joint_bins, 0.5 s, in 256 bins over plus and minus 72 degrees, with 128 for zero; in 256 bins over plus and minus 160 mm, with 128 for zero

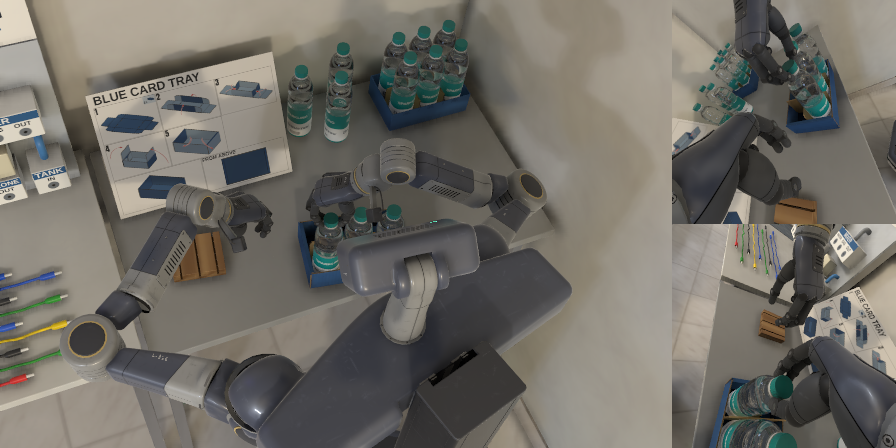R joints 63 72 -68 124 80 -82 9, 395 -151 212, 0 0 -100, 70 71 0, 23, tips 15 24 124, 24 62 125, 6 61 125, -10 43 56, -22 42 51. L joints 31 89 -84 90 106 -63 -30, 461 0 193, 0 0 -100, -8 100 0, 42, tips 15 -18 125, 24 -75 126, 7 -75 126, -10 -40 66, -22 -39 60. Torso joints 537. Base. Camera -308 469 1635, 40 -37 -84, -59 -80 7

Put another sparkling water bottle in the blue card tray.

128 128 128 128 128 128 128 70 126 110 132 130 138 131 128 137 131 128 128 128 128 128 128 128 128 128 128 128 128 128 112 128 128 128 128 128 128 128 128 128 128 128 128 128 128 128 128 128 128 128
